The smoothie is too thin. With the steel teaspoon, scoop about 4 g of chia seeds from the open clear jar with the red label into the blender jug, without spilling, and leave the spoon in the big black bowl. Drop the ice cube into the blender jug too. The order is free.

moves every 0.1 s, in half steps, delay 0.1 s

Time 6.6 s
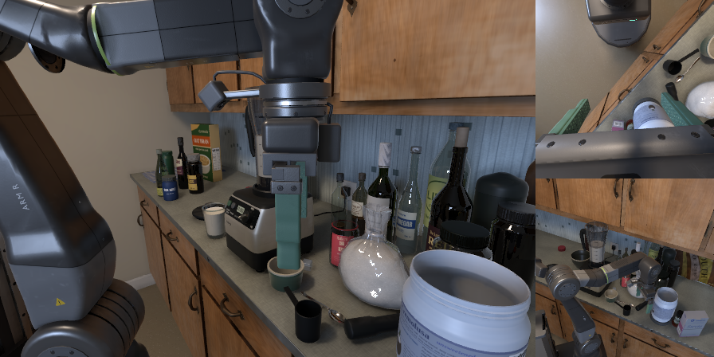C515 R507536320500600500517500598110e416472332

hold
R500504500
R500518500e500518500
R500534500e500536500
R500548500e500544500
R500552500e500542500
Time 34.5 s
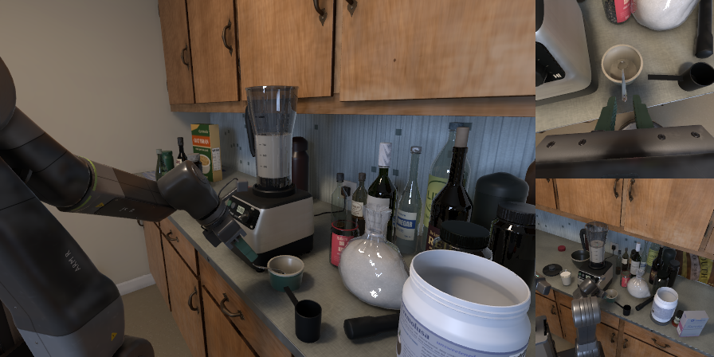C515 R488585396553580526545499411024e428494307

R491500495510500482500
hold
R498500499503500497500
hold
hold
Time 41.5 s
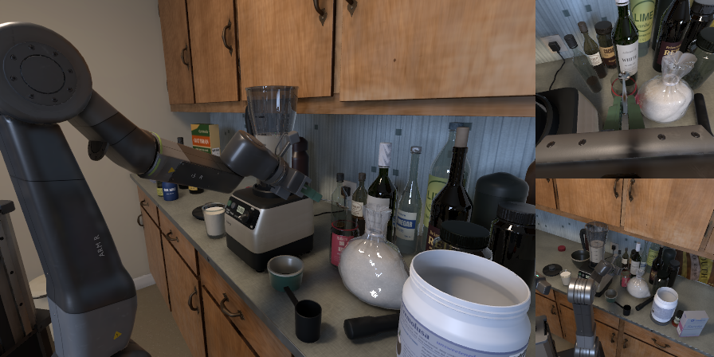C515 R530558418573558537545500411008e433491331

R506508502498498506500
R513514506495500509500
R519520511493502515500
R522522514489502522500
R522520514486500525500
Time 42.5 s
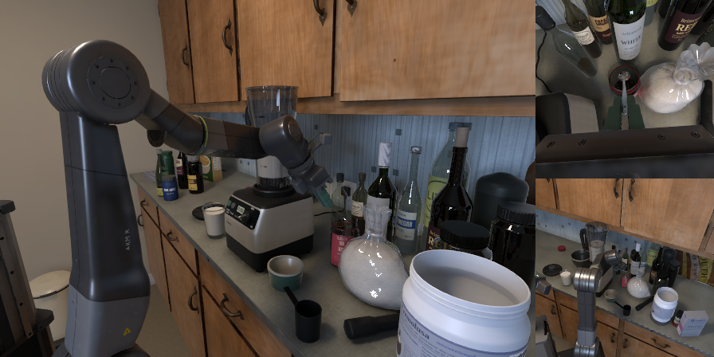C515 R539565423550583525545500411008e445493348

R526518512484500531500
R529522512487500531500
R529522512487500528500
R526524509486500525500
R521526510489500522500
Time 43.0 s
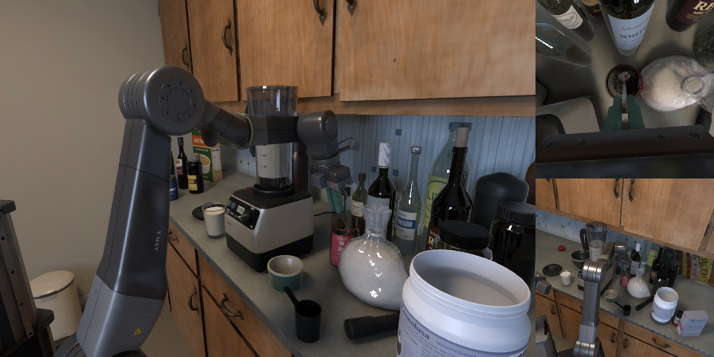C515 R546571427524596512545500411008e460499363

R512528505
R501526498
R485518490505498491500
R472510484507498485500
R463502482509498484500
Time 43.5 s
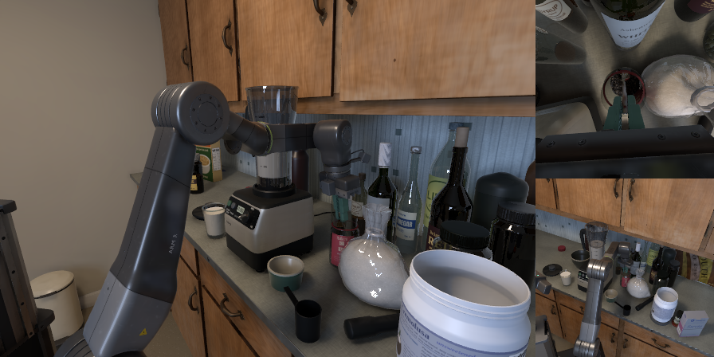C515 R548578428516598509546500411008e466502368

R463500482506498487500
R466500481
R470500482501500498500
R476506485503500497500
R481514489504500493500
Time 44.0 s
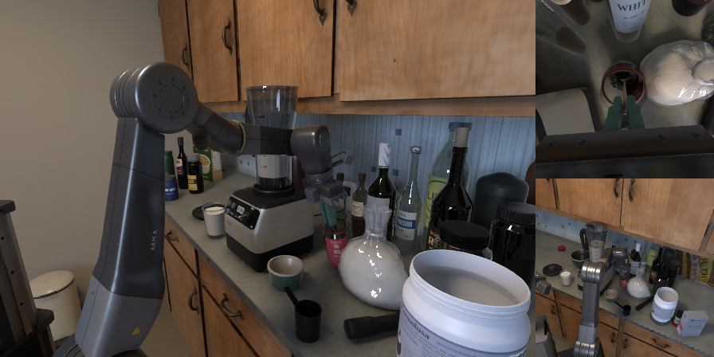C515 R540579423525596513547500412008e456497359

R484518491505500488500
R488518492509500484500
R489514491512500476500
R487510491515500473500
R487506491516500472500
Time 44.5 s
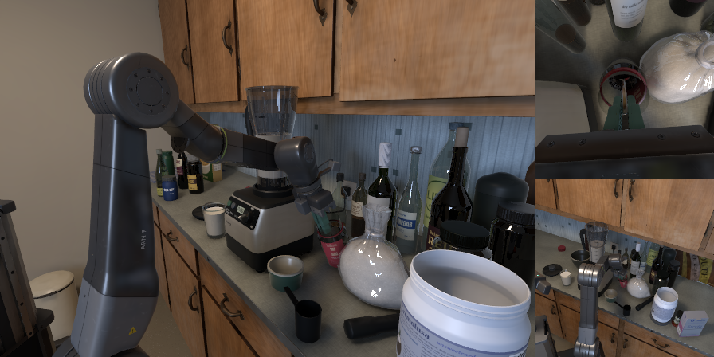C515 R536583421537591520547500412008e450494354

R487506491515500471500
R488506492513500472500
R491502492514500475500
R495502493512502476500
R494502495511500481500
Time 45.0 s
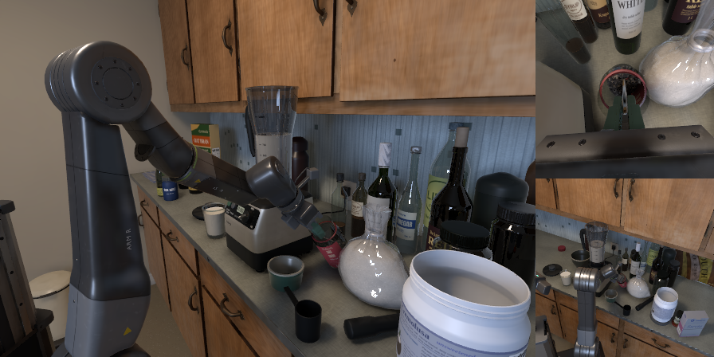C515 R533585419558575531547500412008e444492347

R493498496510498485500
R490494494508500488500
R488490492505500491500
R485486493504500493500
R487484491502500494500
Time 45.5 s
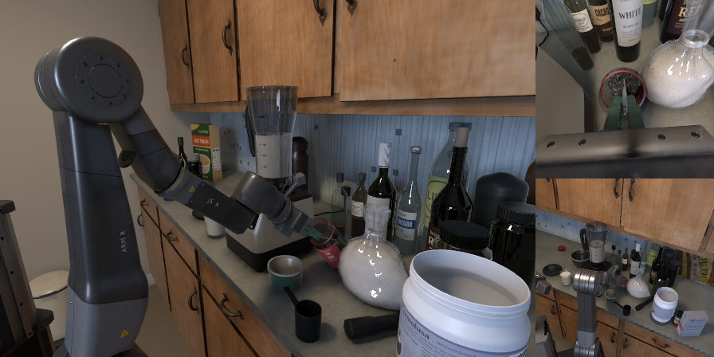C515 R530584418568564536547500412008e442492343

R487482491503500497500
R491476492501500498500
R494472495
R500468500
R503466503499500502500
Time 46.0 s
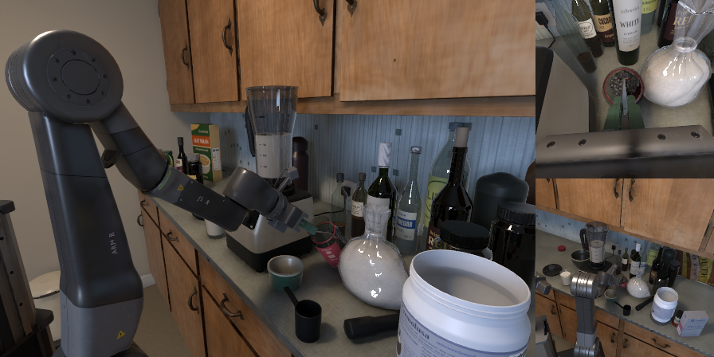C515 R527579417569562537547500412008e438491338

R504472501501502498500
R504478501504502493500
R506484500506502487500
R503492500507502485500
R502496501507502485500
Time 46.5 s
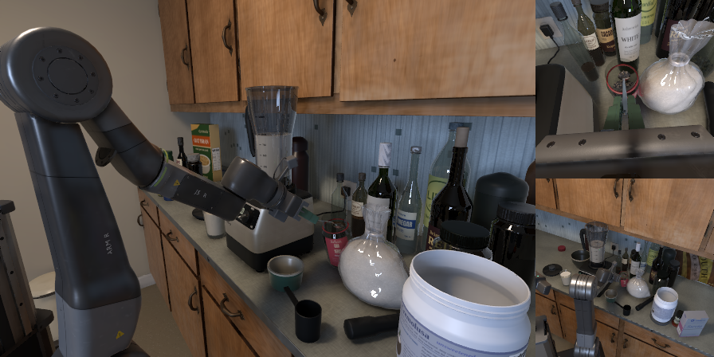C515 R528572417573558537546500411008e436491336

R502498501507500485500
R507494504507498485500
R509490505508498488500
R507482504506500490500
R503474500505500491500
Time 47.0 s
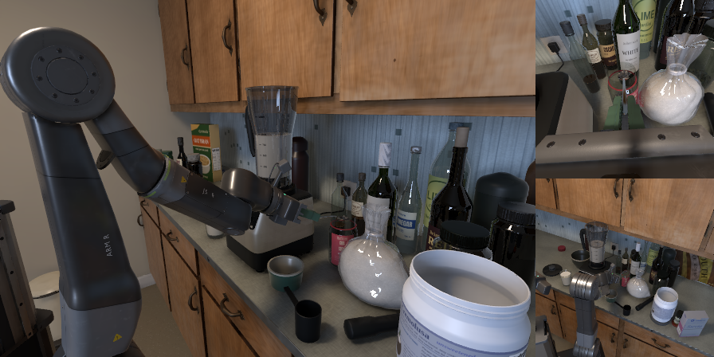C515 R530571418580545540545500411008e438491337

R497470497504500493500
R495472496
R494480498503500497500
R497488497
R498494499
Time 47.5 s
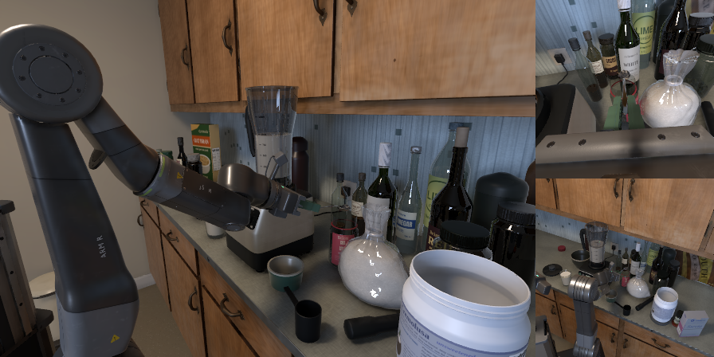C515 R529564418582539542545500411008e435491334

hold
hold
hold
hold
R497492497
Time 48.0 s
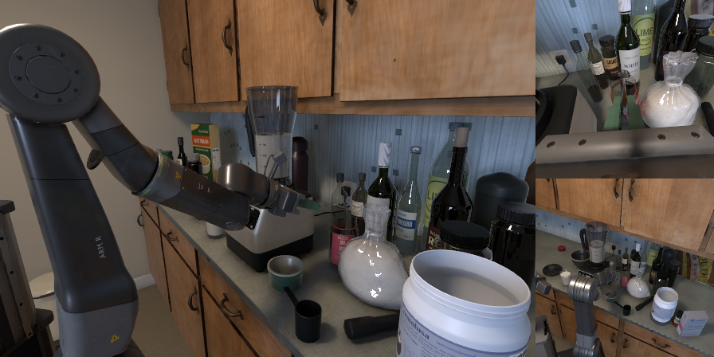C515 R529564418582539542545501411008e435491334

R495482496
R490468497501500498500
R484454497501500496500
R477438496
R475426495
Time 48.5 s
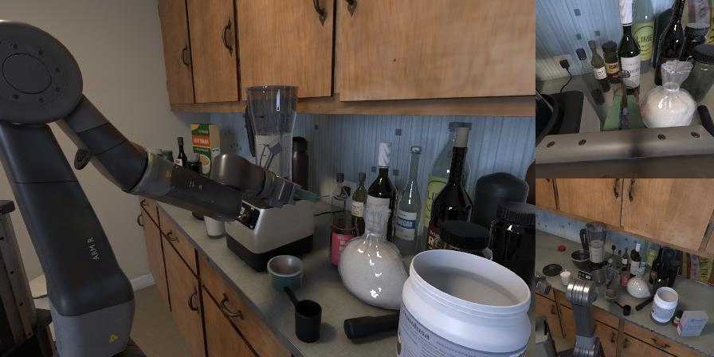C515 R527556418583538542545500411008e431491330

R471420497501500498500
R470418498
R467414498501500498500
R466410503
R466406503
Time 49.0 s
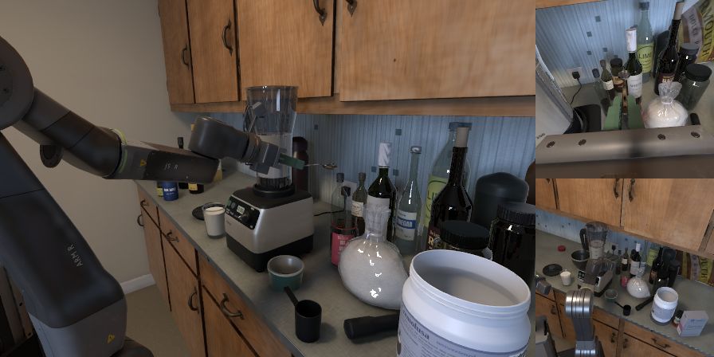C515 R518534417583536543545501411008e425492318

R466406503
R466406503500500497500
R466406503
R466406503
R466406503
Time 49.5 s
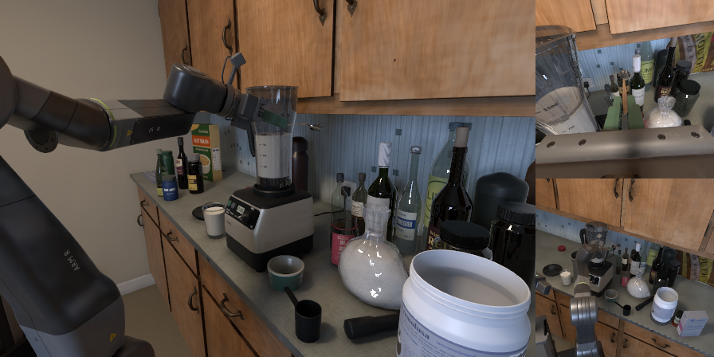C515 R509509418583536542545500411008e426494310

R468410507
R467414511501500498500
R466422518
R465428525
R466440534
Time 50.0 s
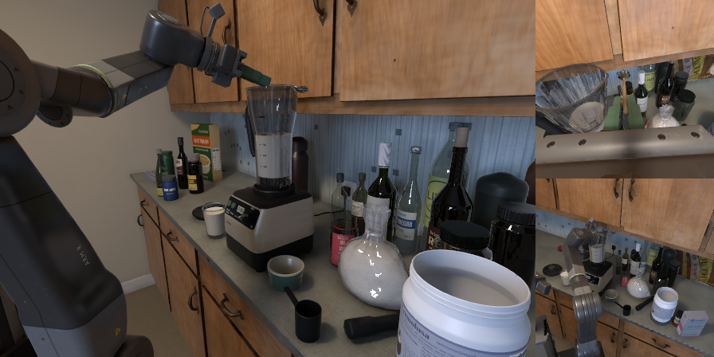C515 R499486422583535543545500411008e431493312

R466450539
R468464544500500500500
R471474546500500503500
R472486547499500504500
R474496546499500504500
